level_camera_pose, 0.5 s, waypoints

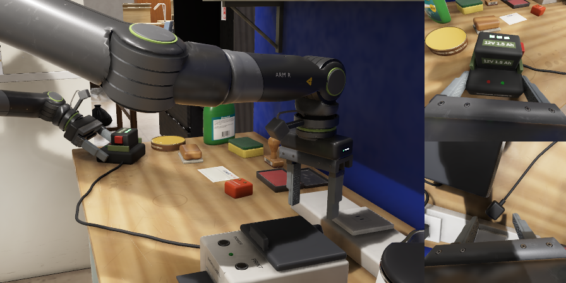R 164 327 768, 1 100 1, -67 0 74, 68. L -277 391 1301, 81 55 -20, -24 0 -97, 100. Camera 1264, 0 27 96, 100 1 0
R541582442501600501433500574068 L431598575581555480476500403100

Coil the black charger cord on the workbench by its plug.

R540593441507599508429499570068 L431598575581555480476500403085
